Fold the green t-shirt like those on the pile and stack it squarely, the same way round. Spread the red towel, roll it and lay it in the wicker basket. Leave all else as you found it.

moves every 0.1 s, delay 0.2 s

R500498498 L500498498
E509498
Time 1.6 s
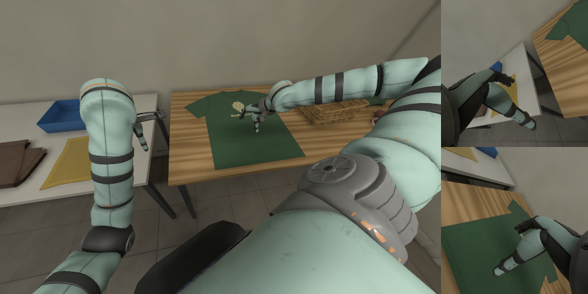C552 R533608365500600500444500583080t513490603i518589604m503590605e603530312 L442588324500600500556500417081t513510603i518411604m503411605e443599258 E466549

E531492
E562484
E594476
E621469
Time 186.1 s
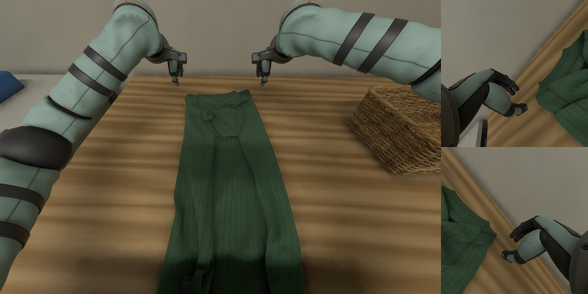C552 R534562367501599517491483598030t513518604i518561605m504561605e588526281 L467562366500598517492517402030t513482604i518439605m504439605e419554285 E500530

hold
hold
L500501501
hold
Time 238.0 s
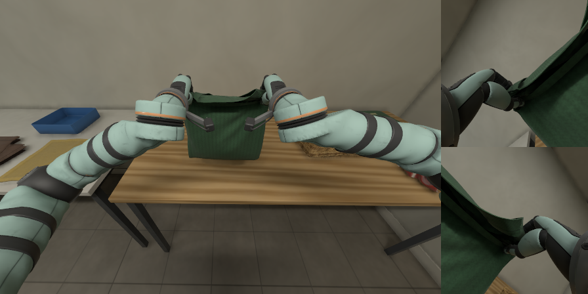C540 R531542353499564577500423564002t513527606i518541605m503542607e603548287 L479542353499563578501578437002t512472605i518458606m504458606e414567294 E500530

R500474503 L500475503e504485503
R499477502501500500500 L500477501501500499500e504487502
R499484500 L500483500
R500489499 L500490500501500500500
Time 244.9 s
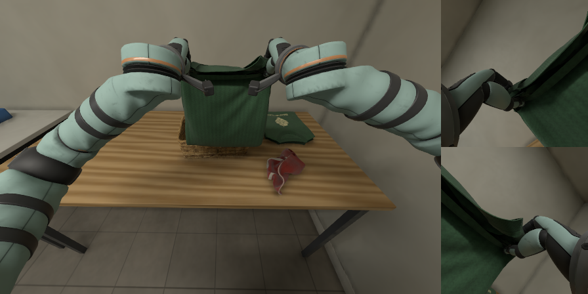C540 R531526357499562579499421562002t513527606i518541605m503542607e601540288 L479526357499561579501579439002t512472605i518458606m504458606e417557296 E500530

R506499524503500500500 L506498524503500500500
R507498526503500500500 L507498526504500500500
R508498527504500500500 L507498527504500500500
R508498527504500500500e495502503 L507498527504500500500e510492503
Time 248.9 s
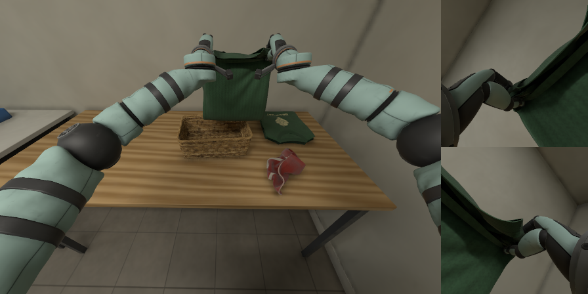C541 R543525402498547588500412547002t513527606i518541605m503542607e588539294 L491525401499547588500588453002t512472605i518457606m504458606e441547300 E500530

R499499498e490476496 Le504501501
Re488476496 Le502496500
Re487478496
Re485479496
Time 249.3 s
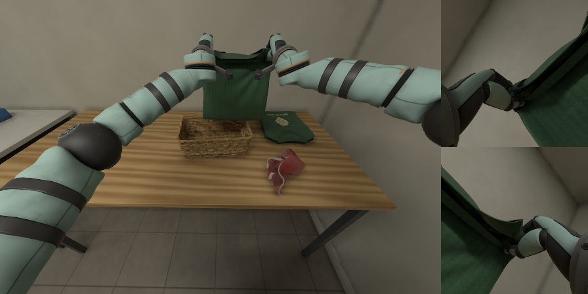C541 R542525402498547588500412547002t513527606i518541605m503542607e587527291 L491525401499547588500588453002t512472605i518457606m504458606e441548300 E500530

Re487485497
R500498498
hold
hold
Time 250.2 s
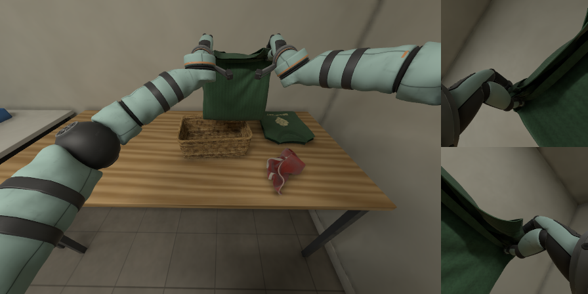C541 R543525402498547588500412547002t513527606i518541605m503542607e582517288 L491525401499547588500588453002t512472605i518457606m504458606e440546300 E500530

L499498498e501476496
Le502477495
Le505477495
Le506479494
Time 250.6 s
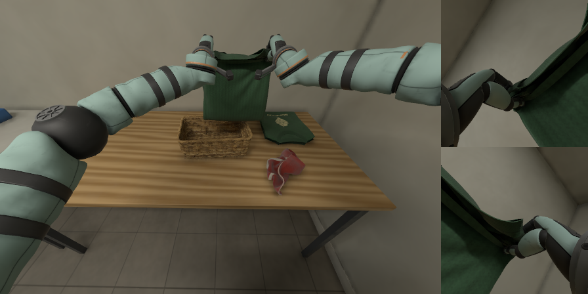C540 R543525402498547588500412547002t513527606i518541605m503542607e582517288 L491525401498546589500589454002t512472605i518457606m504458606e439537299 E500530

Le506487496
hold
hold
hold
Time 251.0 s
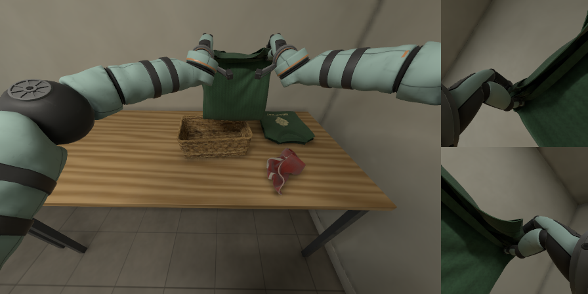C541 R543525402498547588500412547002t513527606i518541605m503542607e582517288 L491525401498547589500589453002t512472605i518457606m504458606e440528296 E500530

hold
hold
B501498500
B505493500
B511486500
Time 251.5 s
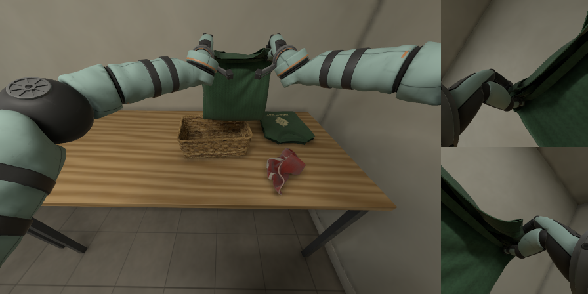C541 R543525402498547588499412547002t513527606i518541605m503542607e582517288 L491525401499547588500588453002t512472605i518457606m504458606e440527296 E500530

B517478500
B523471500
B527465500
B531459500
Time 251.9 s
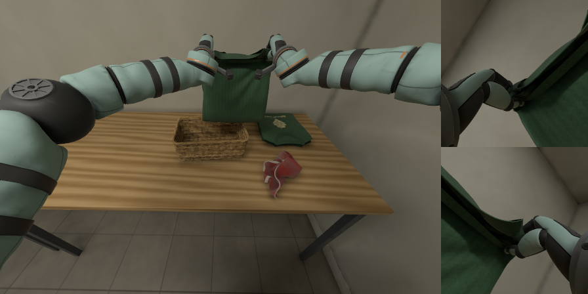C540 R543525402499547588499412547002t513527606i518541605m503542607e582518288 L491525402499547588501588453002t512472605i518457606m504458606e440528296 E500530

B535454500
L500497497 B538451500
B539449500
B540447500
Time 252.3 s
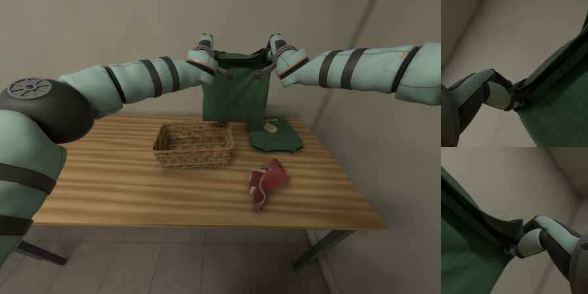C540 R543525402498547588499412547002t513527606i518541605m503542607e580517287 L491524401499547588500588453002t512472605i518457606m504458606e438528295 E500530

B541446500
B541447500
B539450500
B536453500
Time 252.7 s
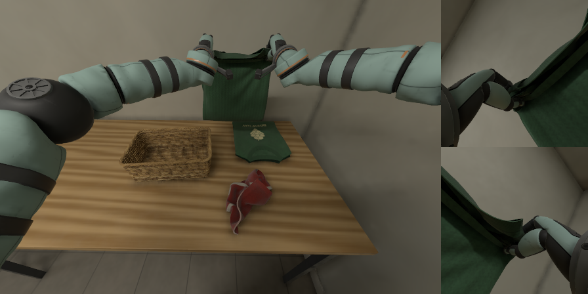C541 R543525402498547588500412547002t513527606i518541605m503542607e579517286 L491525401498547588500588453002t512472605i518457606m504458606e437527294 E500530

B533456500
B530461500
B525467500
B520473500
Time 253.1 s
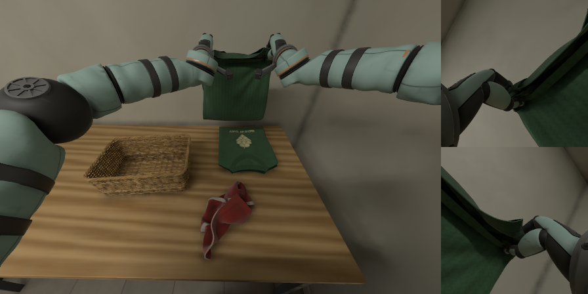C541 R542525402498547588500412547002t513527606i518541605m503542607e580517286 L491525401498547588500588453002t512472605i518457606m504458606e437527294 E500530

B515480500
B510488500
hold
hold
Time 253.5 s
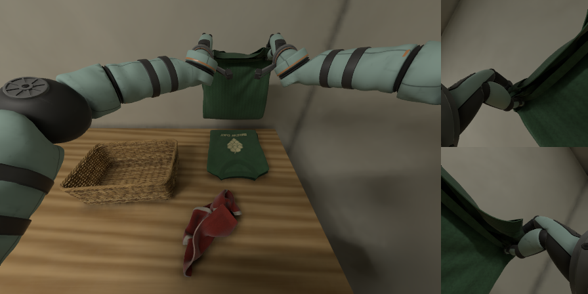C541 R542525401498547588500412547002t513527606i518541605m503542607e580517287 L490525401498547588500588453002t512472605i518457606m504458606e437527295 E500530

hold
hold
hold
hold
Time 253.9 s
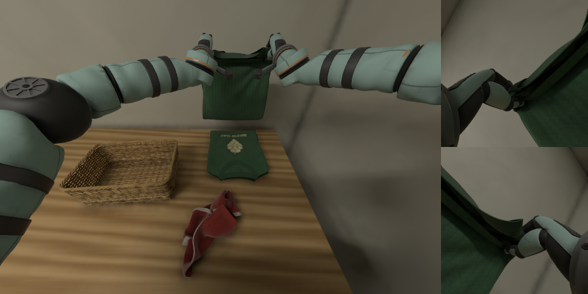C540 R542524402498547588499412547002t513527606i518541605m503542607e583517289 L491524401499547588501588453002t512472605i518457606m504458606e440527297 E500530

hold
hold
hold
hold
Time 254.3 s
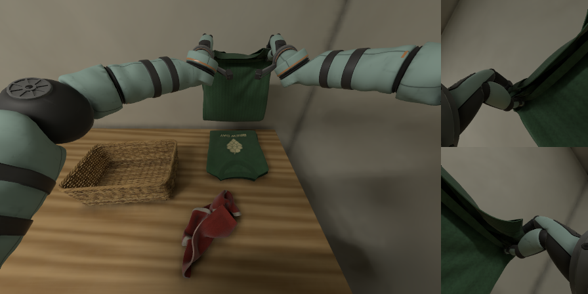C541 R543525402498547588500412547002t513527606i518541605m503542607e582517288 L491525401498547588500588453002t512472605i518457606m504458606e439527296 E500530

hold
hold
hold
hold
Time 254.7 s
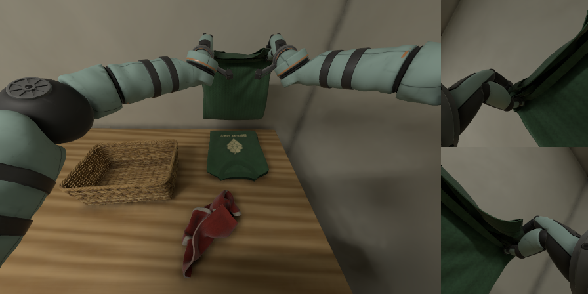C541 R543525402498547588499412547002t513527606i518541605m503542607e582517288 L491525401498547588500588453002t512472605i518457606m504458606e440527296 E500530

hold
hold
hold
hold
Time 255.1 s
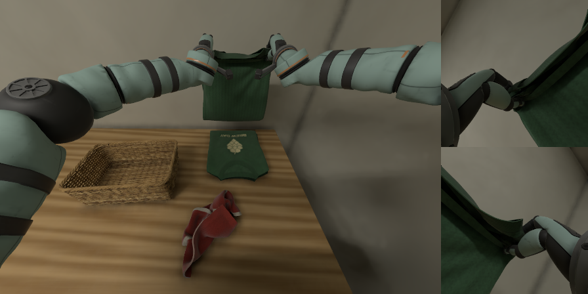C541 R543525402498547588499412547002t513527606i518541605m503542607e582517288 L491525401498547588500588453002t512472605i518457606m504458606e440527296 E500530

hold
hold
R499501499e502512505 L500501498e501511504
R499509500500500500500e510532511 L500509499500500500500e498530509
R499518501e516550515 L499518501e496547514
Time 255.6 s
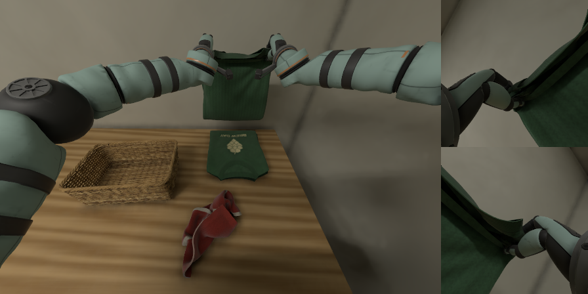C541 R543525402498547588499412547002t513527606i518541605m503542607e582517288 L491525401498547588500588453002t512472605i518457606m504458606e440527296 E500530

R500524502500500500500e515559516 L499524503500500500500e496556515
R500526502e513561516 L499527502500500500500e498559515
R500521500e509554514 L499523500e500553513
R499517497e506547512 L499517497e501546511
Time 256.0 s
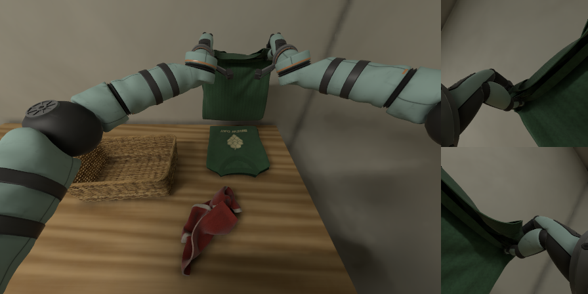C542 R542527399498548588499412548002t513527606i518541605m503542607e589529290 L491527399499548588500588452002t512472605i518457606m504458606e437539298 E500530

R499516496e504546512 L499516496e503544511
R499516497e502547513 L499517497e505545511
R499517498500500500500e500548513 L500518498e507546511
R500516499e498548514 L499516498e509545510
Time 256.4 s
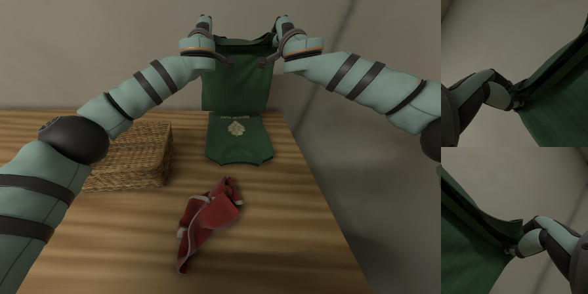C545 R543525392498548588499412548002t513527606i518541605m503542607e593538288 L491524391499548588500588452002t512472605i518457606m504458606e437548296 E500530

R500514497501500500500e496550514 L499514497e513546510
R499508495e493548515 L499508495e516543510
R499500494502500500500e489541514 L499500494502500500500e519534507
R497512504499500500500e499500500 L496497499501500499500
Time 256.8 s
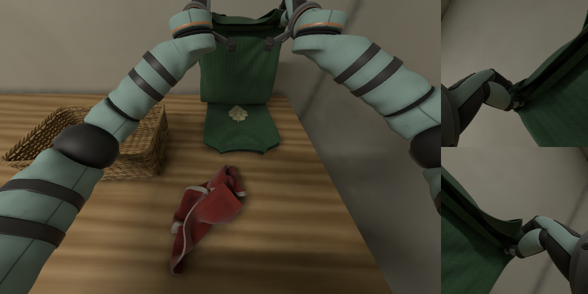C549 R543519384498548587499413548002t513527606i518541605m503542607e593546285 L491519383499548588500588452002t512472605i518457606m504458606e440555292 E500530

hold
hold
hold
hold
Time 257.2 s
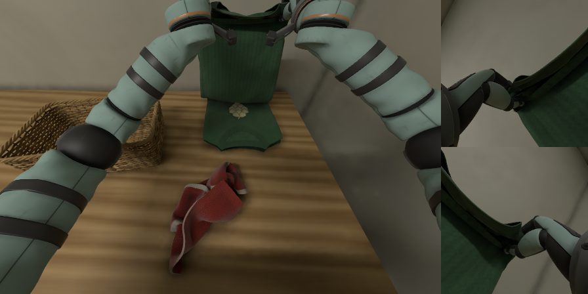C549 R543518383499548588499412548002t513527606i518541605m503542607e593547285 L491517382499547588501588453002t512472605i518457606m504458606e441555292 E500530

hold
L499499499
hold
hold
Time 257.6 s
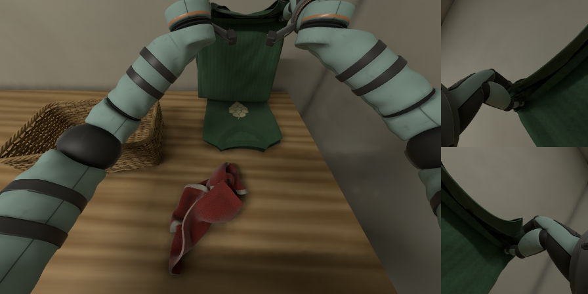C549 R543518383498548588499412548002t513527606i518541605m503542607e593547285 L491517382499547588501588453002t512472605i518457606m504458606e440555292 E500530

hold
hold
hold
hold
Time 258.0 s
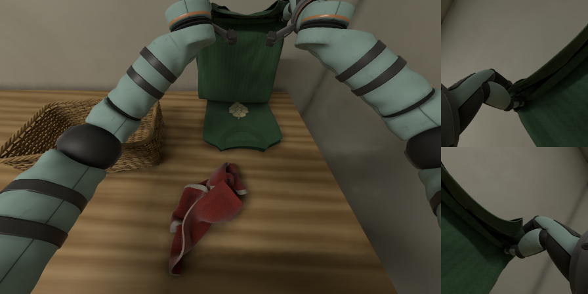C549 R543518383498548588499412548002t513527606i518541605m503542607e593547285 L491517382499547588500588453002t512472605i518457606m504458606e440555292 E500530

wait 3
Le498495501
L500498498e490484501
Le485474500
Le485471499
Le487469497
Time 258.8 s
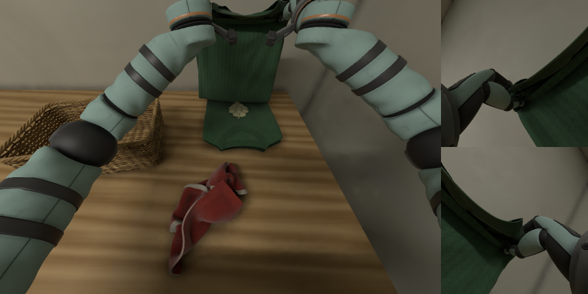C549 R543518383498548588499412548002t513527606i518541605m503542607e593547285 L491517382499547588500588453002t512472605i518457606m504458606e438552292 E500530

Le491469496
Le494468495
Le496469494
Le500475495
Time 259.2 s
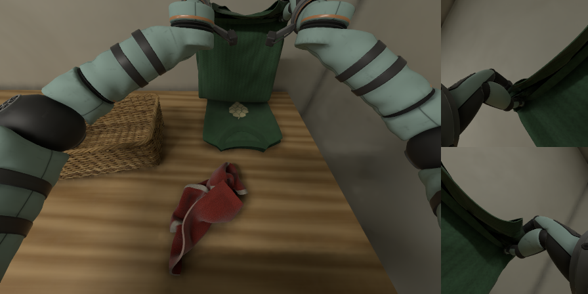C549 R543519383498548588499412548002t513527606i518541605m503542607e593547285 L491517382499547588501588453002t512472605i518457606m504458606e432539291 E500530

hold
hold
L499499498
hold
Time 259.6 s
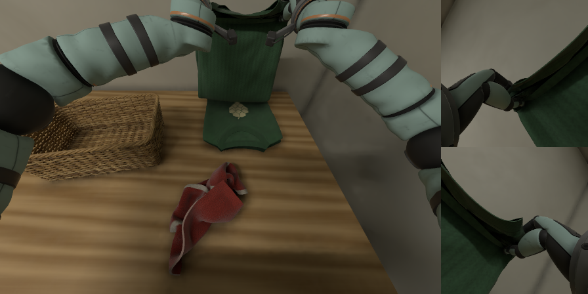C549 R543518383498548588499412548002t513527606i518541605m503542607e593547285 L491517382499547588501588453002t512472605i518457606m504458606e430528289 E500530

hold
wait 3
R500497499 L500497499
R500494499 L500495499
R500491502501500500500 L500493501
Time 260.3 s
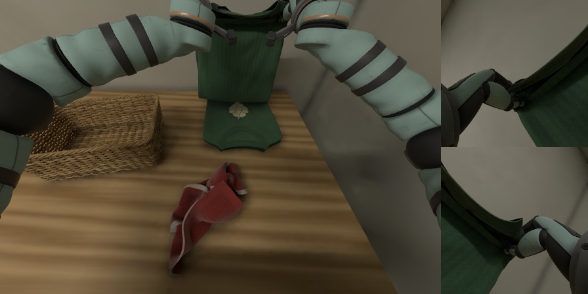C549 R543519383498548588499412548002t513527606i518541605m503542607e593547285 L491517382499547588501588453002t512472605i518457606m504458606e430528289 E500530

R500489505502500500500 L501491505501500500500
R501490510502500499500 L501492510
R502492514502500499500 L502494513502499500500
R502495515502500500500 L502496515
